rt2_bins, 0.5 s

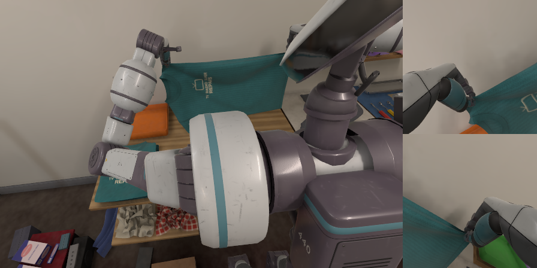R 800 -274 1206, 36 -1 -93, 93 1 36, 0, tips 22 43 154, 30 63 155, 5 62 154. L 797 337 1207, 37 0 -93, -93 1 -37, 0, tips 22 -47 154, 30 -65 156, 4 -59 153. Base. Camera -175 224 1660, 71 -2 -71, -9 -99 -6

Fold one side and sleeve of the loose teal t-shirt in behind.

0 152 128 175 129 115 128 255 128 128 128 128 128 128 128 128 128 151 129 176 129 116 128 255 128 128 128 128 128 128 128 128 128 128 128 128
